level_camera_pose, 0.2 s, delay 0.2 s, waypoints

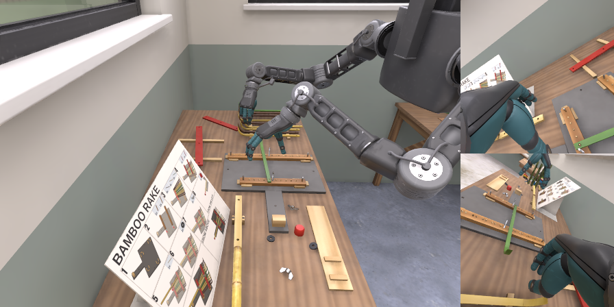R 88 554 1161, 0 100 1, -39 0 -92, 17, tips 15 31 124, 24 63 125, 6 63 125, -10 40 66. L 120 490 780, 0 100 0, 99 0 14, 96, tips 15 12 123, 21 -106 124, 4 -106 125, -13 -107 122. Base. Camera 650, 0 54 84, 100 0 0
R522639540500600501461500408017t500500500i500500500m500500500r500500500 L530622445500600500599500514096t500500500i500500500m500500500r500500500 B500500500

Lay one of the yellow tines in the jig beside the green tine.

R518654547500600500495500400016m500499500
